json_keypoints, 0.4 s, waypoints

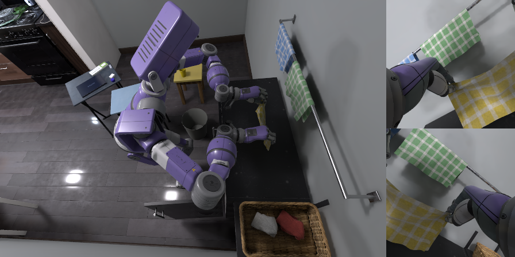R 577 -128 967, 68 0 -73, 73 0 68, 0, tips 15 37 124, 21 51 126, 4 50 125, -12 51 121. L 580 83 966, 68 -1 -73, -73 0 -68, 0, tips 15 -41 124, 21 -54 126, 4 -54 125, -12 -57 121. Base. Camera 349 -537 1750, -14 52 -84, 99 3 -15
{"right": {"points": [495.0, -128.0, 1054.9, 569.7, -128.4, 960.5, 584.3, -128.4, 974.2], "thumb": [15.3, 37.4, 124.5], "index": [21.3, 51.3, 126.0], "middle": [4.1, 50.3, 125.2], "ring": [-11.9, 50.8, 120.7]}, "left": {"points": [498.1, 83.6, 1054.3, 572.2, 82.7, 959.4, 586.9, 82.7, 973.0], "thumb": [15.2, -41.3, 123.6], "index": [21.2, -54.0, 125.6], "middle": [3.8, -54.0, 125.2], "ring": [-12.5, -57.1, 120.6]}, "base": [0.0, 0.0, 0.000]}

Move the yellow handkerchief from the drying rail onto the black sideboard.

{"right": {"points": [509.7, -130.4, 1040.1, 579.8, -130.5, 942.2, 595.1, -130.6, 955.1], "thumb": [16.5, 56.2, 117.6], "index": [19.9, 38.1, 121.0], "middle": [4.3, 45.6, 122.8], "ring": [-12.3, 50.4, 120.1]}, "left": {"points": [511.6, 84.9, 1039.3, 581.4, 84.3, 941.2, 596.7, 84.2, 954.1], "thumb": [16.4, -55.9, 117.7], "index": [20.2, -44.1, 121.6], "middle": [4.4, -49.3, 122.7], "ring": [-11.8, -56.9, 120.4]}, "base": [0.1, 0.0, 0.000]}
